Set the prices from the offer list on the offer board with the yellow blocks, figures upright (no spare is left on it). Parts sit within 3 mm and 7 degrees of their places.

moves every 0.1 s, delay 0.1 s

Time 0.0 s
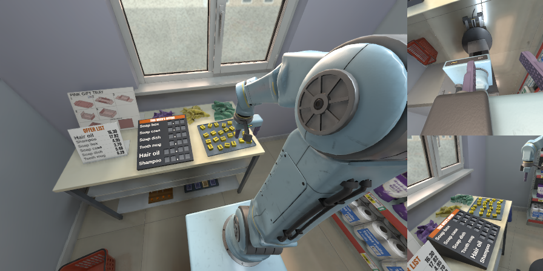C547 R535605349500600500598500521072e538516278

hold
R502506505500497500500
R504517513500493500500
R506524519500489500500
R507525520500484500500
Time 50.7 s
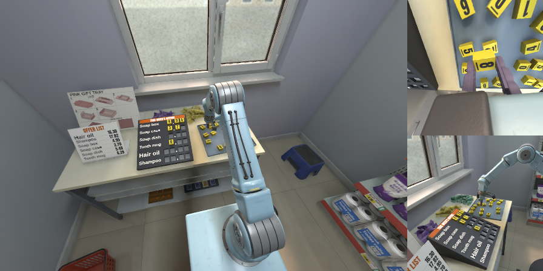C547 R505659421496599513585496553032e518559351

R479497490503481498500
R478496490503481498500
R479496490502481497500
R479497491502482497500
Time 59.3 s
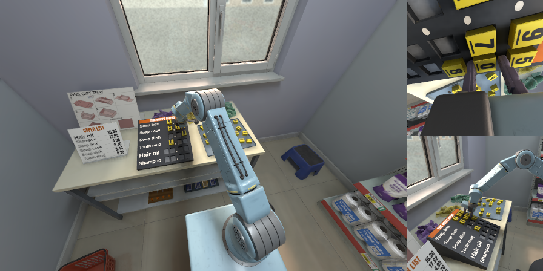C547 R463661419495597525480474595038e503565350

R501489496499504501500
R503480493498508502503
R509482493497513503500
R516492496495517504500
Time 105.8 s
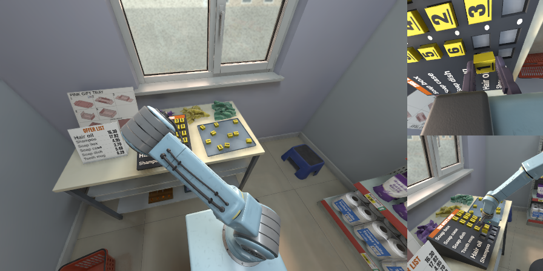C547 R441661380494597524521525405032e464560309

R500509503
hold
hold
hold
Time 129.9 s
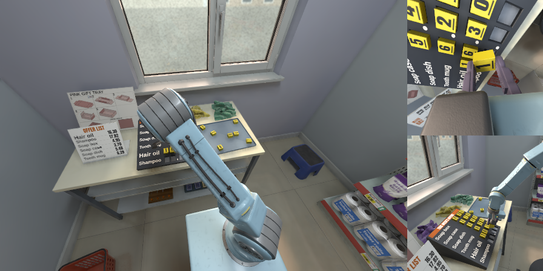C547 R452656374494598521559520422032e476548310

R481507485501519505500
R482510487500518505500
R485515492500518505500
R489520497500517504500
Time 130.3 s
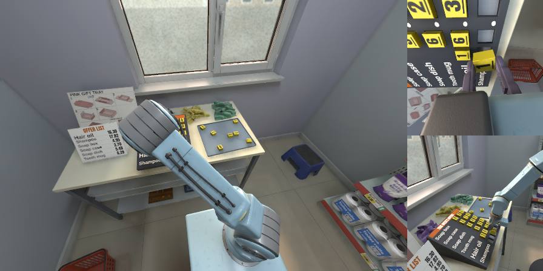C547 R445659368494597523537524410032e470550305

R494519501500511503500
R498516503
R501509502
R500503501
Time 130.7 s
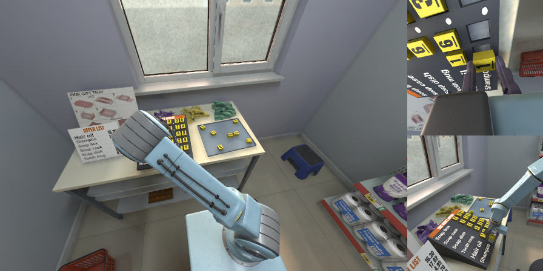C547 R442667368494597524520525405032e464557306

hold
hold
R500505502501501499500
R500510503501502499500
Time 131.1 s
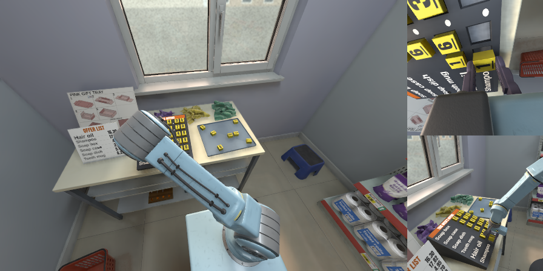C547 R442668368494597524520525405032e464558306

R500512503
R500509503500501500510
R500505502500500500506
hold
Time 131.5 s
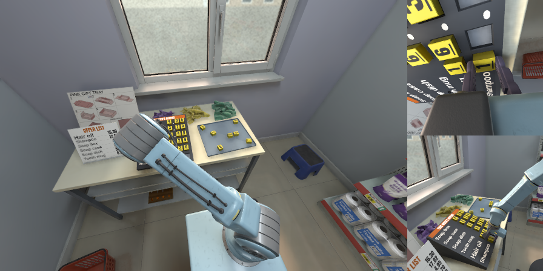C547 R442672370495597525518525405036e462561308

hold
hold
hold
R501489498
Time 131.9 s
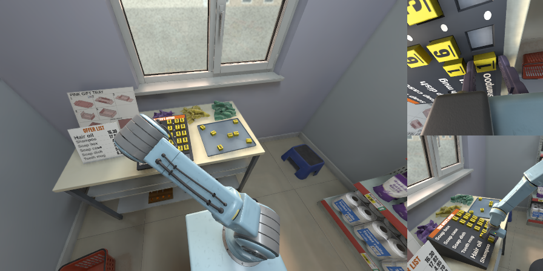C547 R442672370495597525518525405038e462561308

R504478496500499500503
R521478500499494498500
R539485508498489496500
R549493514498486496500
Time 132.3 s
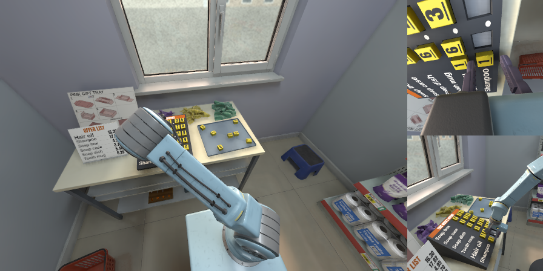C547 R451664370496597523527524407041e469553308

R550497514498485496500
R551499514497485496500
R552500515497486496500
R552501515497486497500
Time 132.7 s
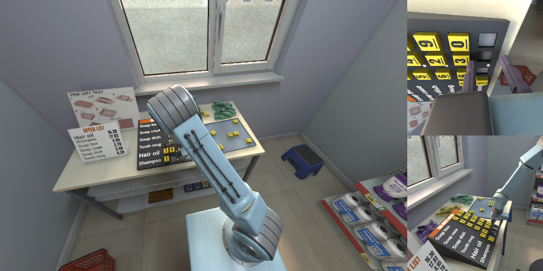C547 R470663376496598520546519413041e482548318

R551501515498485497500
R550501515498485497500
R550501515497485497500
R551500515497486497500
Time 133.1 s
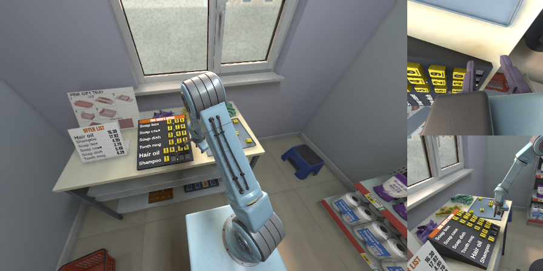C547 R495664384496599515568514428041e503545333

R551500514498486497500
R550501514498485497500
R551501515497485497500
R551501515497485498500
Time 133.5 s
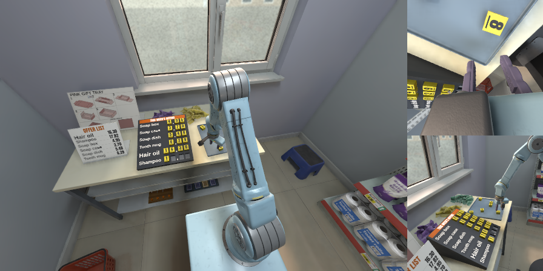C547 R516664390497599511582508444041e520545340

R551500515497485498500
R551501515497485498500
R550501514497485498500
R551501514498486499500
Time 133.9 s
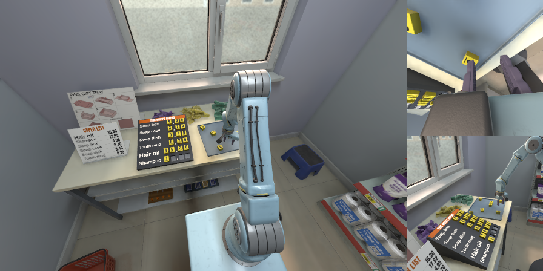C547 R536664396498600507592505461041e533547344

R551501515498486499500
R550502515497485499500
R550503515497485498500
R547507513498485499500
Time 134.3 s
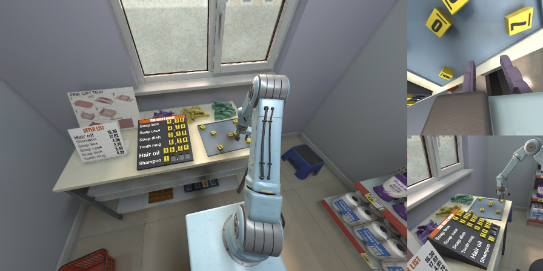C547 R560665404499600502599502485041e552553349

R541512511498486499500
R525515507498491499500
R507515503
R499509501
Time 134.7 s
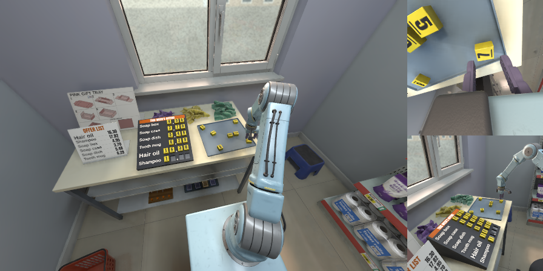C547 R571670407499600499600501499041e560559351

R500503500
hold
hold
R499507500
R499513500501500501500
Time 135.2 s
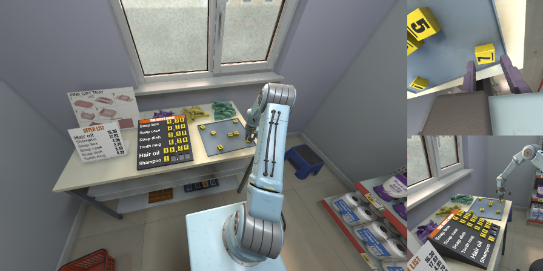C547 R571672407499600500600501499041e560562353

R500513500
R501508499500500500460
R499504500
R499502500
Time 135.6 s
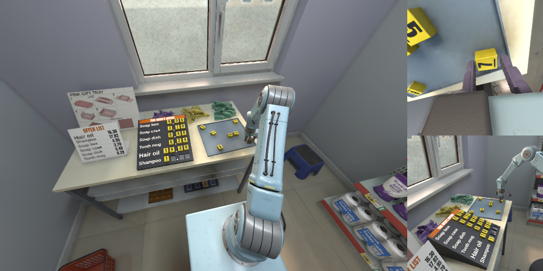C547 R571676407499600500600501499039e561564354

R500501500
hold
hold
hold
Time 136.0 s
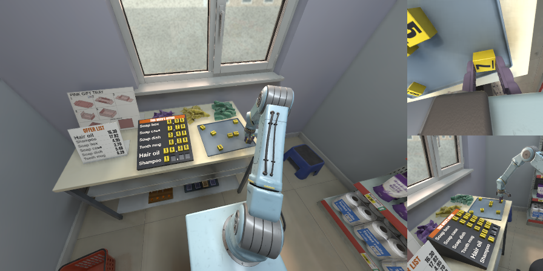C547 R571676407499600500600501499032e561564354

hold
R500487500
R497475499500502500500
R480473494502507501500
R461481489502513501500
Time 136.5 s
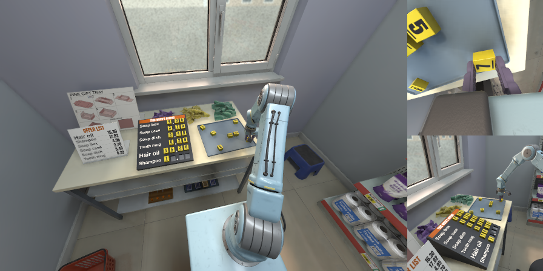C547 R570670406499600501600501496032e558558351

R451488485502516501500
R450494484503516501500
R450497484503516501500
R447497484503516502500
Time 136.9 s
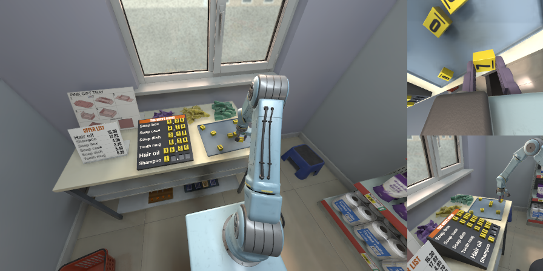C547 R549665400498600505596503474032e543550347

R448497485502516502500
R449498485502516502500
R448498484503516502500
R448497484503516503500
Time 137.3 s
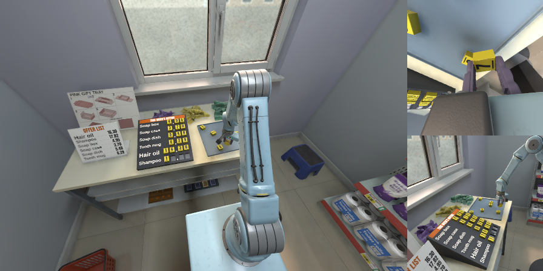C547 R527664393497600509587507451032e526546342

R449497484502516503500
R449498485502516503500
R447498484502516503500
R448497484503516503500
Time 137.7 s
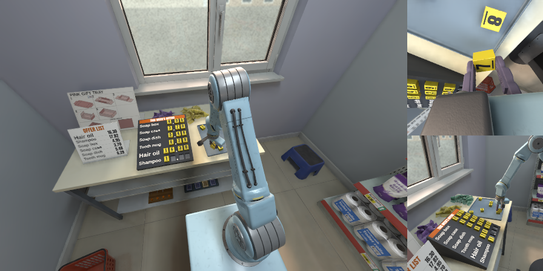C547 R508663386496599513574512434032e514544337

R449498484503515503500
R448498484502515503500
R448498484502516504500
R448498484502516504500
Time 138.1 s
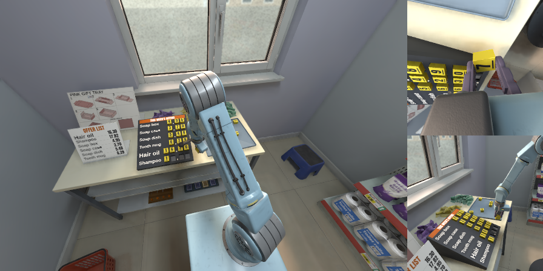C547 R483662378495598518554517417032e492544324

R448498484503516504500e463506472
R448500485503516504500
R451504487502516505500
R457509490502514505500
